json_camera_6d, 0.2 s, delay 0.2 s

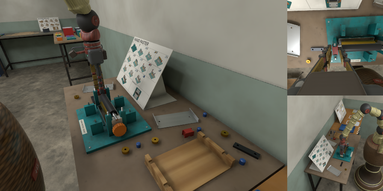R -195 -35 732, 4 87 49, 45 42 -79, 27. Base. Camera 433, -3 -87 -49
{"arm": {"position": [-0.195, -0.035, 0.732], "rotation": [0.893, -0.247, 0.376, 0.448, 0.420, -0.789], "gripper": 0.027}, "base": [0.000, 0.000, 0.000]}

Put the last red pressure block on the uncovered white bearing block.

{"arm": {"position": [-0.181, -0.067, 0.704], "rotation": [0.897, -0.243, 0.369, 0.440, 0.421, -0.793], "gripper": 0.030}, "base": [0.000, 0.000, 0.000]}
